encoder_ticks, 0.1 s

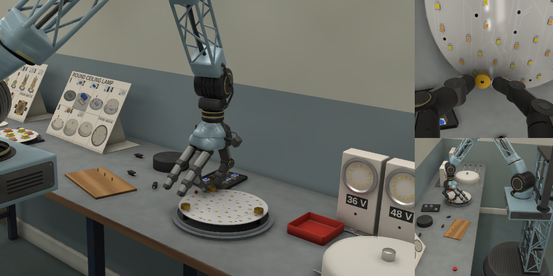R joints 47 41 35 115 -39 36 -154, 614 -197 63, 0 0 -100, -98 22 0, 23, tips 0 -25 176, 30 124 157, 0 22 178, -30 124 157. Torso joints 449. Camera -480 -1001 570, 77 58 -27, 61 -80 2
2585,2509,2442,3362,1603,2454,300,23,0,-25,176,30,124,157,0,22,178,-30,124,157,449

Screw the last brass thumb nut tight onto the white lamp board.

2583,2511,2439,3362,1601,2451,302,17,0,-23,176,30,125,158,0,19,178,-30,124,157,449
